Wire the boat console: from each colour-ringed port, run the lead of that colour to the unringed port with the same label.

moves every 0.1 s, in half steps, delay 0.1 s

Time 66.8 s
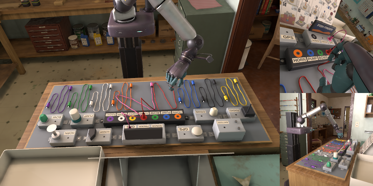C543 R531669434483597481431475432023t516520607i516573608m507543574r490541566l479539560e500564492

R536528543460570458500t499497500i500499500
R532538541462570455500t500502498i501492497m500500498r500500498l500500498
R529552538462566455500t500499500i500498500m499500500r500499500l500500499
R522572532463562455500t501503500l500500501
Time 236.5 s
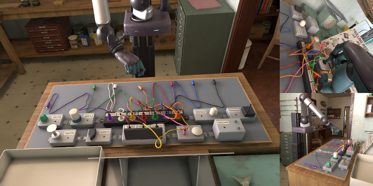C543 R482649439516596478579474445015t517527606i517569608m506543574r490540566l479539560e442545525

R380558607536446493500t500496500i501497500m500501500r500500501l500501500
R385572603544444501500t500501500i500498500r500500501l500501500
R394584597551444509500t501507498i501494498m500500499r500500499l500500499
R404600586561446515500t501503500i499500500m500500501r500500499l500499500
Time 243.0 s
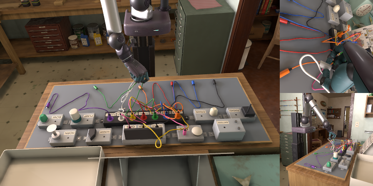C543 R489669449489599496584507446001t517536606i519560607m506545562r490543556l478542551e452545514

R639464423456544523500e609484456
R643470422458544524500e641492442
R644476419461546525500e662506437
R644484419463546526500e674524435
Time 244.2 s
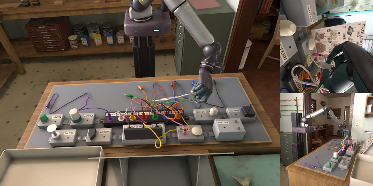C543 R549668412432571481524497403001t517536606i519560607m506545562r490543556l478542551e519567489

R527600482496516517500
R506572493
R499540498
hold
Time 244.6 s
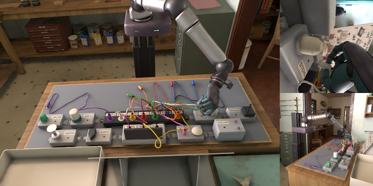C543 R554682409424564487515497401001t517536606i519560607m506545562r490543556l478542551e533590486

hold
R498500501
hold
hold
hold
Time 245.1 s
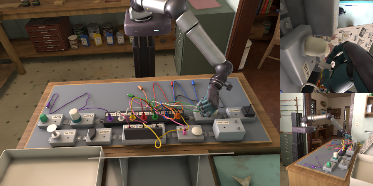C543 R554684409424564487515497401001t517536606i519560607m506545562r490543556l478542551e533592486

R496496502
hold
R496496502
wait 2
R497504503t502516491i502485492
R498510505t502516490i502484491
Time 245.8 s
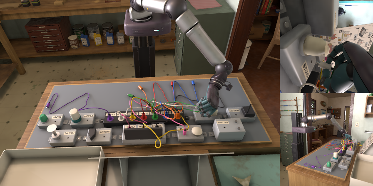C543 R554683408424564487515497401001t517536606i519560607m506545562r490543556l478542551e533592486

R498512505t503517490i502484491
R499512503
R499510503
R499508503
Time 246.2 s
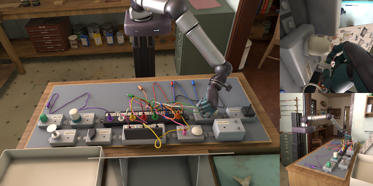C543 R554685409424564487515497401001t517537605i519560607m506545562r490543556l478542551e533593486

R502506504
R504502505
R510502504
R516502506
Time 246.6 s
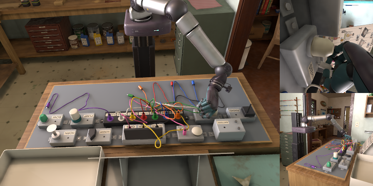C543 R554686409424564487515497401001t517537605i519560607m506545562r490543556l478542551e534594486

R516502506
R513500505
hold
hold
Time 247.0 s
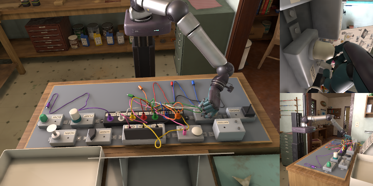C543 R556687409424564487515497401001t517537605i519560607m506545562r490543556l478542551e535596487

hold
hold
hold
hold
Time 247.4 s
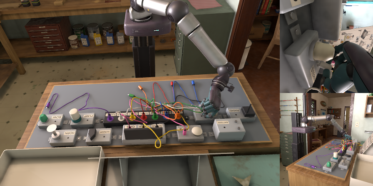C543 R557687409424564487515497401001t517537605i519560607m506545562r490543556l478542551e535596487

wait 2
R495476513499500498500
R489452524499500492500t503515492i502486493
R486428539492500471500
R488422553487500449500t503513493i502487493
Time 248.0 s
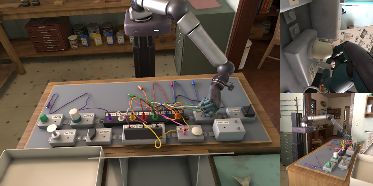C543 R557684411425565486515497401001t517537605i519560607m506545562r490543556l478542551e534593487

R492432562484496431500
R497450569484492422500t502513493i501488493
R502470571490486420500
R505486572498480418500t502512493
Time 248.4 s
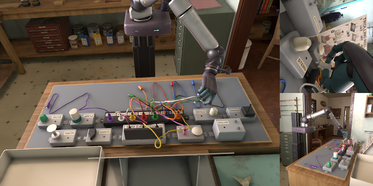C543 R556674418449583479514483402001t518536606i520560607m506545562r490543556l478542551e523570489

R509498572508472421500
R513508573517466423500e373472489
R518518573529460429500i502488494
R523526569538458436500
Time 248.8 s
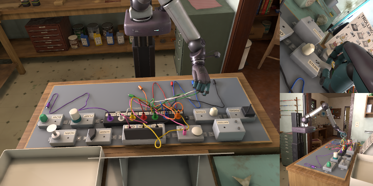C543 R560674429492597475518477404001t518536606i518560607m506545562r490543556l478542551e508559490

R529532559548458445500
R537534552553462456500
R543530540543472469500
R544526531531482480500
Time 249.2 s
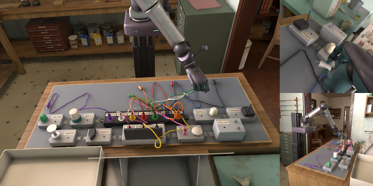C543 R566679440526596500534491406001t518536606i518560607m506545562r490543556l478542551e487564485

R535516522517490488500
hold
hold
hold
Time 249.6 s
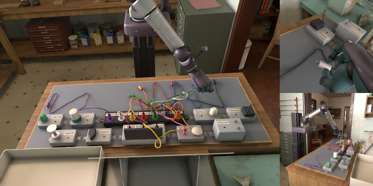C543 R572682444534593516541500409001t518536606i518560607m506545562r490543556l478542551e486569483

hold
R525496513
R554494525501496502500t501512494
R588498539506490508500
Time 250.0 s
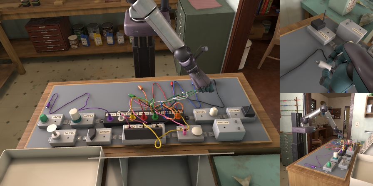C543 R573682445534593516542500409001t518536606i518560607m506545562r490543556l478542551e487569483

R607502548508484514500
R617522550502488519500e691474551
R614552549488502518500e670518537
R592578542480510515500e627556513
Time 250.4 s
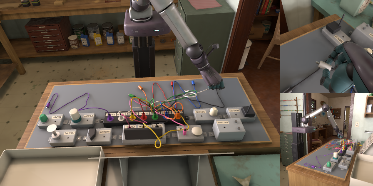C543 R588683451528594521547506412001t517536606i518560607m506545562r490543556l478542551e509564487

R558588530481512510500e579578492
R527572517487510505500
R509542507492506501500
hold
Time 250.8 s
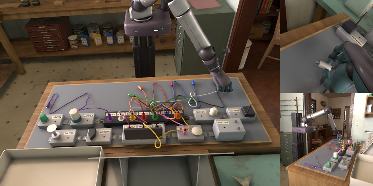C543 R600696456521597511542501409001t517536606i518560607m506545562r490543556l478542551e525573488

hold
R499500503
hold
hold
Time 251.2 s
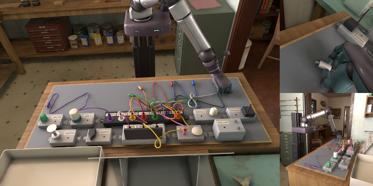C543 R601698456522597509541500409001t517536606i518560607m506545562r490543556l478542551e526576487

hold
Rt500506497i501494497
Rt500499500i500499500
Rt500498500i500502500
Rt500496500i499504500
Rt500497501
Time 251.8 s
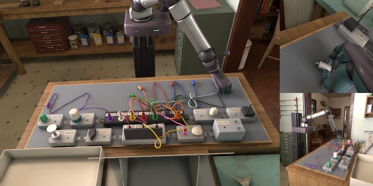C543 R601698456522597509541500409004t517534606i518561608m506545562r490543556l478542551e526576487

Rt501498500
Rt501498500i500501500m500499505r500498504l500499504
Rt500498500m500499506r500499503l500499503
R496492502503500497500t500497500i500502500m500500506r500498507l501498506
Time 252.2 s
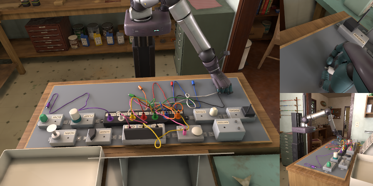C543 R601698456522597509541500409008t518531606i518564608m506544563r490543556l478541551e526576487

R496478502508500488500m500500506r500499504l500500503
R493470503517500478500m500500506r500500504l500500503
R489470505525500466500r500500502l500500502
R483474507527500462500r500500502
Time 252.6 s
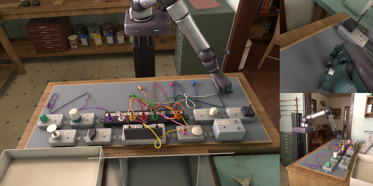C543 R601696456526596513541501409012t518528606i518566608m506544572r490541563l478540557e521576485

R479476507524502464500
R481480506517502473500r500500502l501500501
Rr500499501
R493492503r500499501
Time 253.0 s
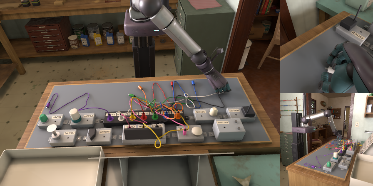C543 R599692458543587525541505409012t518528606i518566608m506544574r490541565l478540558e501584478

Rl500499501
hold
hold
R486504488495498498500
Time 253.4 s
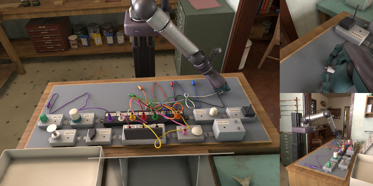C543 R598691458546585526541506409012t518528606i518566608m506544574r490540566l478539560e498585477

R477512477491498495500
R475522472489498494500
R477530477489498494500
R487532486
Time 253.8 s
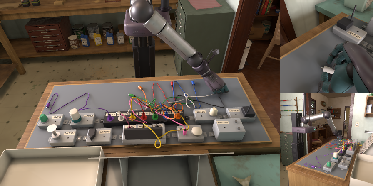C543 R596693455547585524542502409012t518528606i518566608m506544574r490540566l478539560e493590476

R493532494
R497520499
hold
R496502502
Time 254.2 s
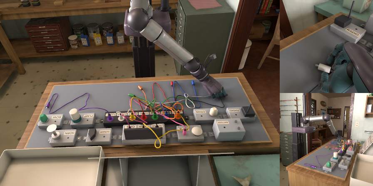C543 R595698453548585521543498410012t518528606i518566608m506544574r490540566l478539560e490598475

Rt500505500i501495500
Ri500495500
Ri500495500
Ri500495500
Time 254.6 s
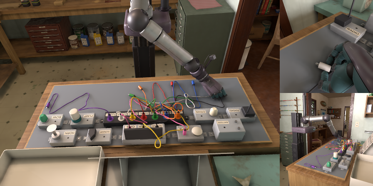C543 R594698453548585521543498410008t518530606i518563608m506544574r490540566l478539560e489598475

Ri500495500
Rt499503500i500495500
Rt499501499i500498499
Rt500507496i501493496m500500498r500500498l501501498
